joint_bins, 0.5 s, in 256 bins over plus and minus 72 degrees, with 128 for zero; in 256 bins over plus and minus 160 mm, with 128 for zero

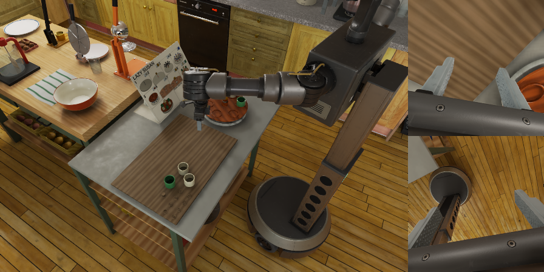R joints 3 136 19 129 -69 46 145, 323 -417 500, 0 0 -100, 0 -100 0, 110. L joints 93 44 -121 100 -61 -3 -1, 495 350 116, 0 0 -100, 56 -83 0, 64. Torso joints 872. Base. Camera -201 1068 1138, 46 -49 -75, -73 -68 0

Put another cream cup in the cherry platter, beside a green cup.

128 128 128 127 128 129 127 255 129 157 125 128 130 127 95 149 126 128 128 128
